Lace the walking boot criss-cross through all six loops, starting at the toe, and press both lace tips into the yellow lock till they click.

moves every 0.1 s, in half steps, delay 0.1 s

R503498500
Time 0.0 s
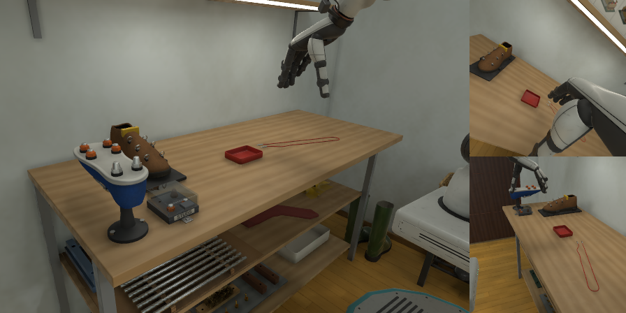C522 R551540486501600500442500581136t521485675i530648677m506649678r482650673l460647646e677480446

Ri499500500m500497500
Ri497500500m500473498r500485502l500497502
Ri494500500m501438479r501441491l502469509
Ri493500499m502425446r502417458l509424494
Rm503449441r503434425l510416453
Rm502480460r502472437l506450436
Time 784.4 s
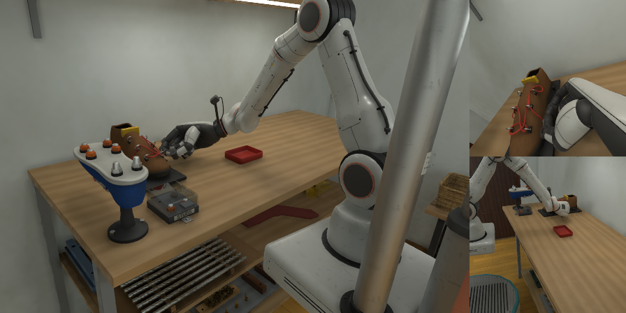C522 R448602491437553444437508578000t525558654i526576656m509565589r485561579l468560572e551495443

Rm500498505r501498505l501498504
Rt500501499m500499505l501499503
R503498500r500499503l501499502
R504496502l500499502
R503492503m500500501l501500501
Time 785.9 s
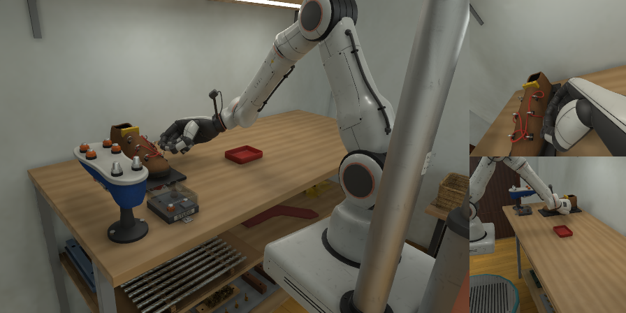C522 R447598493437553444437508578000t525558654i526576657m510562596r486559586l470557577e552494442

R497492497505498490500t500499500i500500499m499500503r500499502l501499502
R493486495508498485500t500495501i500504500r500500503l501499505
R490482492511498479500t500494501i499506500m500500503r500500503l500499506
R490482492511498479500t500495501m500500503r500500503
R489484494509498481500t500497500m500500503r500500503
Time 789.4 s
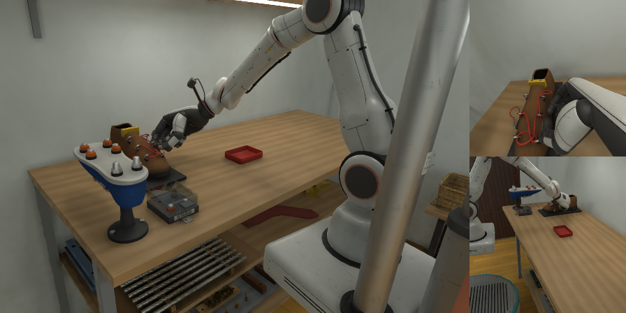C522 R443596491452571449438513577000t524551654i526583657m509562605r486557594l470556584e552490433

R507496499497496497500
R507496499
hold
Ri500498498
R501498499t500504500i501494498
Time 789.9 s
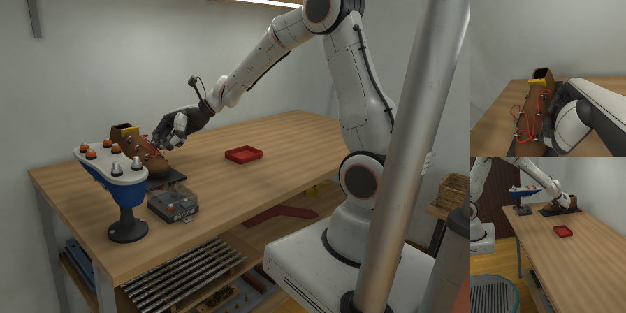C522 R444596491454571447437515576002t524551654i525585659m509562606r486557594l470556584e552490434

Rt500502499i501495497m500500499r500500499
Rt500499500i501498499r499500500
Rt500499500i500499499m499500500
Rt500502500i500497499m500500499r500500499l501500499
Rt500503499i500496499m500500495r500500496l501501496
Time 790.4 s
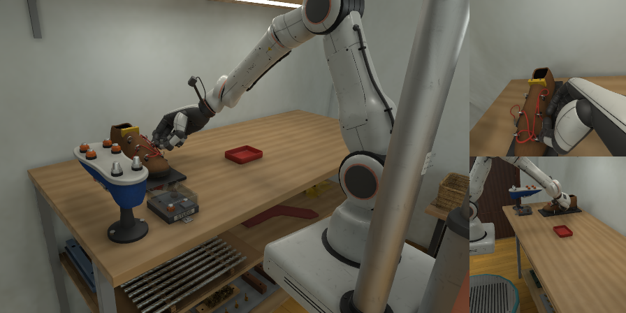C522 R444596491454571447437515576000t524552654i526580656m509562605r486557593l470556584e552490434

Rt500502500i500499500m500500501r500500501l500500501
Rt500501500i500499500m500500502r500500501l500499501
R501498499t500500501i500501501m500500503r500500502l500499502
R499500496r500500501
R497504494m500500501
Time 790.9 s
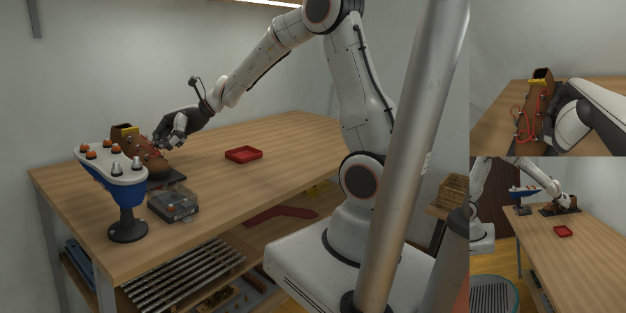C522 R444596490454571447437515576000t525554655i526579657m509562605r486557593l469555584e552490434

R497506494
R497504494
hold
hold
R500502494i499501502
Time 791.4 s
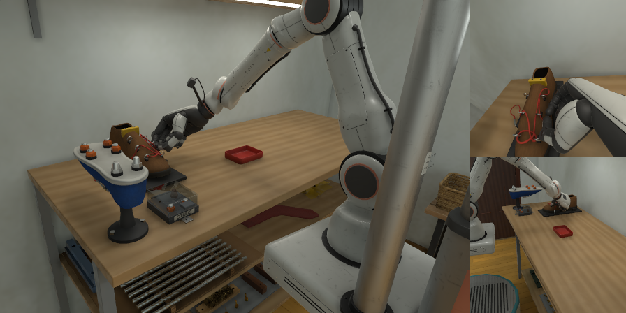C522 R443597490453571448437514576000t525554655i526578656m509561605r486557594l469555584e551490434

hold
Ri499502502
hold
Ri499502502
hold
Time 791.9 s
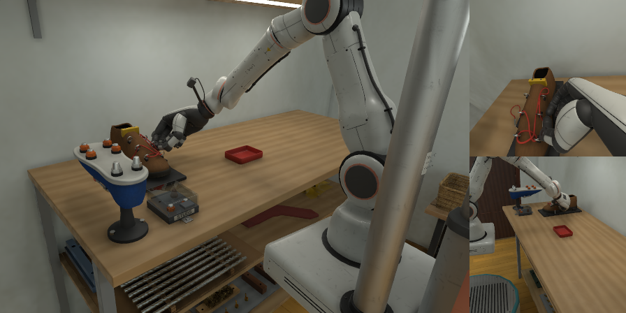C522 R443597490453571448437514576000t525554655i526579656m509561605r486557594l469555584e551490434

Ri499503503
hold
hold
hold
hold
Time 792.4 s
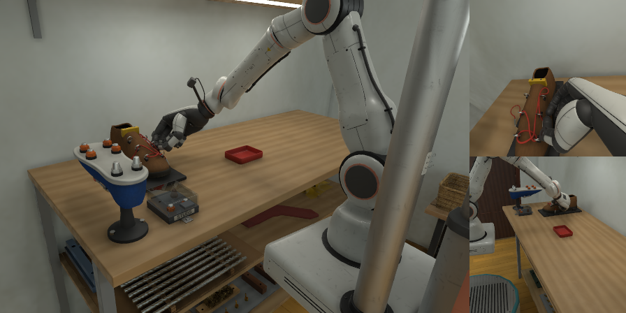C522 R443597490453571448437514576000t525554655i526579656m509561605r486557594l469555584e551490434

Ri499503503
hold
hold
R500502494i499504503
R501500499t500497500i498507503
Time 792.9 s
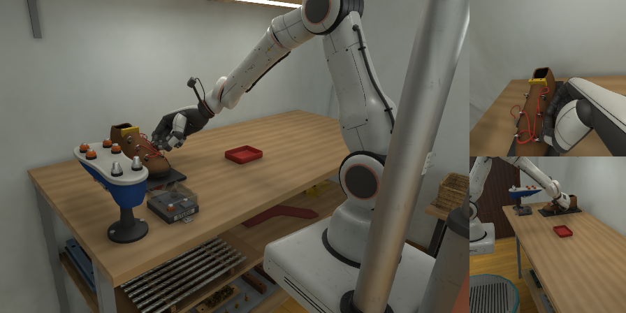C522 R443596490453571448437514576000t525554655i526579656m509561605r486557594l469555584e551490434

R504498502t500495500i498510503
R508494503i498510502
R511494503i499507501
R514494504i500500499
R514494501i501496498
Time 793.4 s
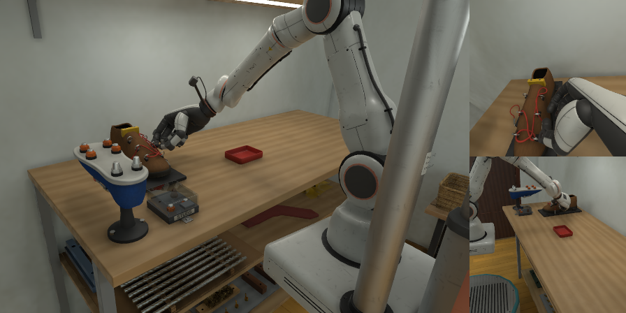C522 R445596491453571447437515576005t524549655i524589659m509562605r486557594l469555584e552490434

R511496501i501495498
R507498499
hold
hold
hold
R500498497499498499500
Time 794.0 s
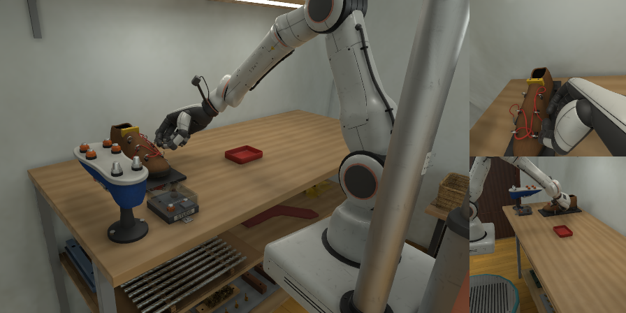C522 R446595491454571447437515576003t524549655i525585657m509562605r486557594l469555584e553490434

R499498496497496497500
R498496491494494497500
R496496490494494497500
R498498491496494498500
R498502491496496498500
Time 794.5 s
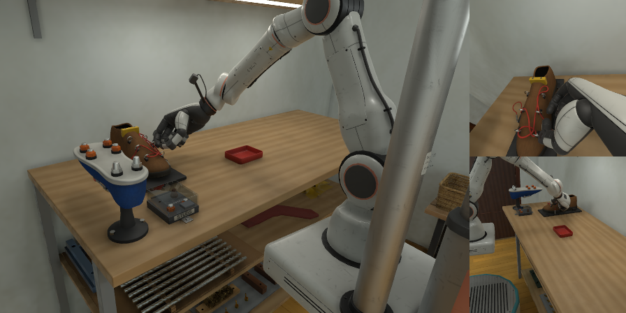C522 R445595489458570442434520572003t524549655i525585657m509562605r486557594l469555584e551491435

R499502493
R499502493
R499502496
R499502496
hold
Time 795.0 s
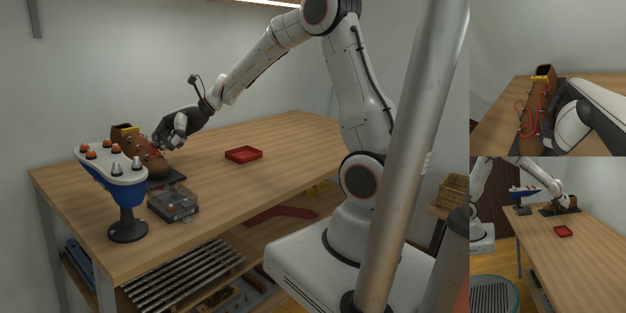C522 R445596488459570442433520572003t524549655i526584656m509562605r486557594l469555584e551491435

hold
R500500494501502501500
R500500494504508502500t500501500i500499501
R500500494506512503500t500501499i500499500m500500499r500500499
R502498496507514505500t500503498i500497499m500500496r500500496l501501497
R502500496507514505500t500503499i500497499m500500495r500500496l501501496
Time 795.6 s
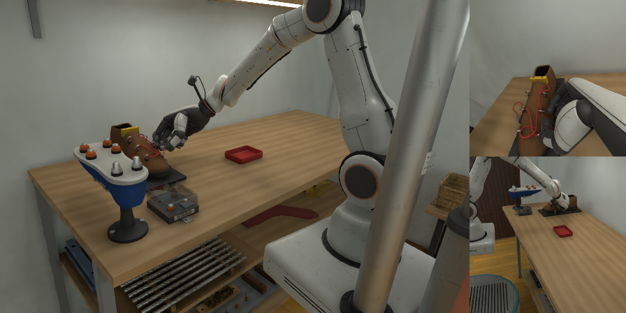C522 R445596488453570447438517577001t525550654i526583656m509562604r486557593l469555584e553489432

R502500496506510503500m500500495r500500496l501501496
R501500499504506502500t500499501i500502501m499500503r500500503l500500503
R501500499m499499505r500500503l500500502
Rm500500503r500500503l500500503
Ri499502501m500501502r500500502l501499502
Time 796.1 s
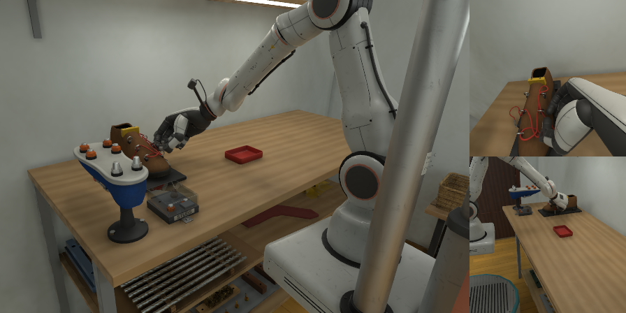C522 R444596488449571453443513581000t524551654i526582656m509561604r486557592l469556583e554488430

R500498497
Ri499502502
Rt500503500i500499501
Rt500505500i500496501
hold
Rt500504500i501495500
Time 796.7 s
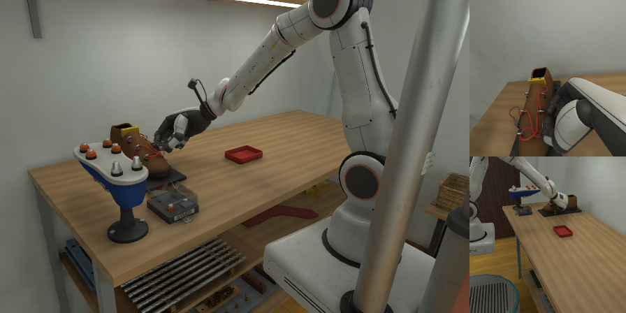C522 R444596488448571453443513581000t524555654i526580657m509562605r486557594l470555585e554488430

Ri501495500
Rt500503500
Rt500503500i500496500
Rt500504500i500496500
Rt500504500i500495500
Rt500505499i501495499
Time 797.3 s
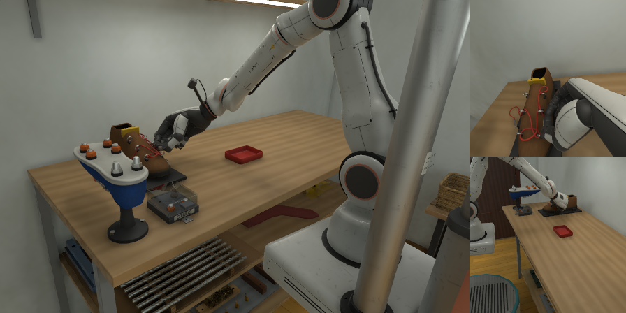C522 R444596488448571453443513581000t524558656i526575657m509562605r486557594l470555585e554488430

Rt500501499i500499499
Rt501504498i501496498m500500499r500501498l500501498
Rt501506497i501494497m500500495r500500496l501500496
Rt501506497r500500496l501501496
R500498497m500500495r500500496l501501496
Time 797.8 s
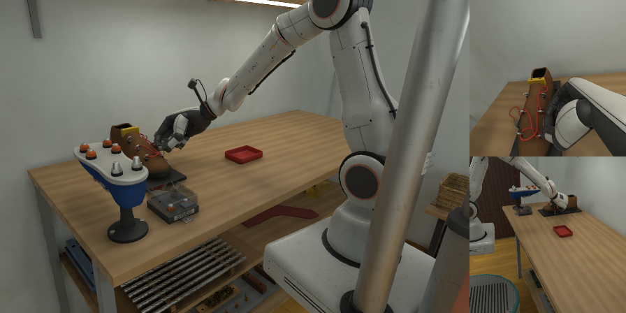C522 R444596488448571453443513581000t524559655i527575657m509562601r486557591l470556581e554488430

R504496499m500500496r500500496l501501496
R507492502m500500496r500500496
R510490502t501505498i501496498m500500496r500501496l500501497
R513488502t500503498i500497498m500500496r500501496l500501497
R516488499m500501498r499502498l500501499
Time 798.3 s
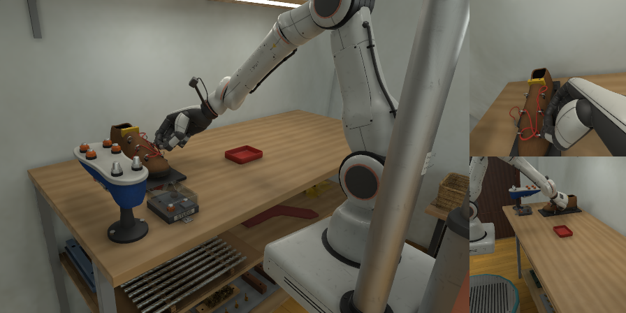C522 R446595489449572453443513581000t524559655i527575657m509562594r486557584l470558576e555487429

R513490499m500500501r499502500l500500501
R510494499r499501501
Rt501504498i501496498
Rt501505498m500501500r500501499l501500500
Ri501495498m500501498r500501498l501500499
Rt501506498m500501497r500501497l500501498
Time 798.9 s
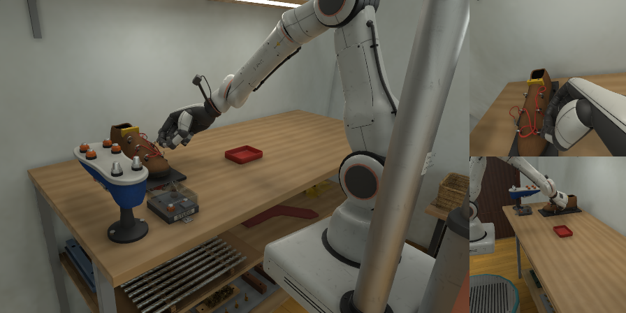C522 R448594489449572453443513581000t524558655i527575657m509563594r486559584l469558576e556487428

hold
R504496502t501501498i500499498m500499502r500500501l501499501
R507494502499500501500t500494499i499506499m500501505r500497505l500499502
R510496502495502507500t500490500i499510499m500500508r500498509l500498505
R513504502494506511500t500491500i499509500m500500505r500500506l500499503
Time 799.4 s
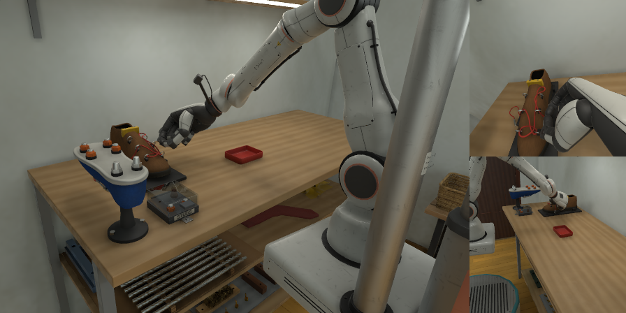C522 R448593489447570452443513581000t524553654i526581656m509563598r486557588l469557578e557487428

R517514501489512518500m500501505r500500506l500500502
R517520498485514525500m500500503r500500503l501500502
R517524498485516528500m500500503r500500503l501500502
R516524499485516525500r500500501l501500502
R511518498489512518500m500499502l500500502
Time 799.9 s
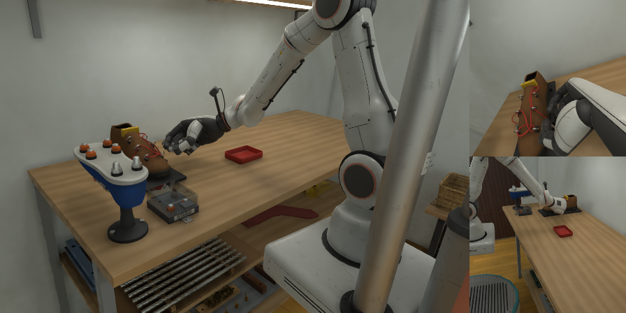C522 R451597489428551452451512586005t524548654i525586656m509563603r486557594l470557581e556489433

R509514498492508512500l500500502
Rt500501500m500499502
Rl501499501
Rl501499501
hold
Rl500500501
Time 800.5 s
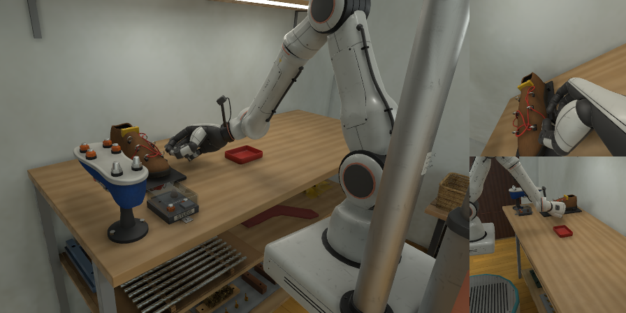C522 R452599489424546453454513588003t524549654i525586656m509562605r486557594l470556584e555490435

R500500497t500501500m500500499r500500499l500500499
R497502497m499500500r499500500l500500501
R493504498m500500499r500500499l501500500
R490504498t500503499i500498499m500500496r500500496l501501497
R489506497m500500495
R487506498501500501500i500498499m500500495r500500496l501500496
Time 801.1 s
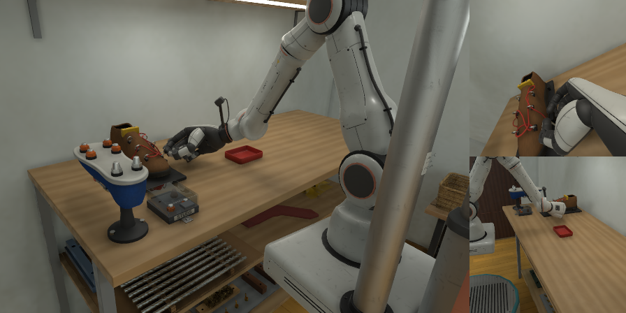C522 R450600488424546453453513588001t524551654i525585656m509562602r486557591l470556582e553491436

R489504499t500498501i500502501m500500504r500500503l500499503
R493502498i500501501m500499505r500500503
R494502500m500500503r500500503l500500503
R494502500m500501502r500500501l500500501
R496500498r500500501
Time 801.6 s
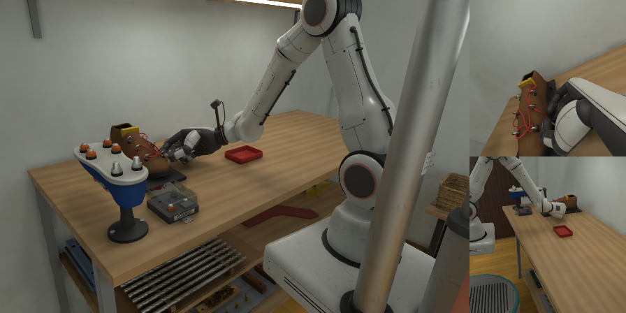C522 R447602488424545453453512588002t524550654i525585656m509561604r486557593l470556584e551492437

hold
hold
hold
Rt501499501
hold
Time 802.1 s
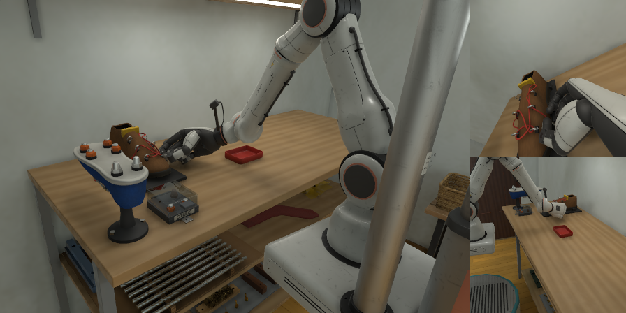C522 R447602488424545453453512588002t524550654i526585656m509562606r486557594l469555584e551492437

hold
Rt501498502
hold
hold
hold
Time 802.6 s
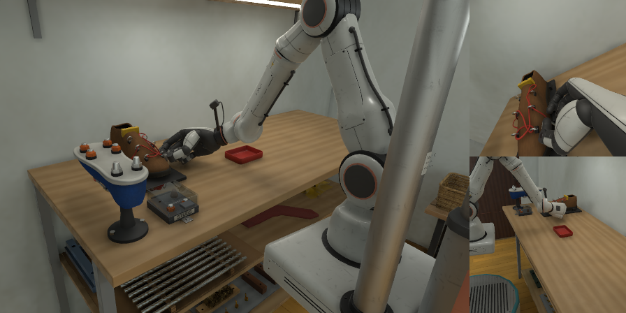C522 R447602488424545453453512588002t524550654i526585656m509562606r486557594l470555584e551492437

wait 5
R497500497t500497502
R496502496
hold
hold
Rt500503501i500496500
hold
Rt500503500i500496500
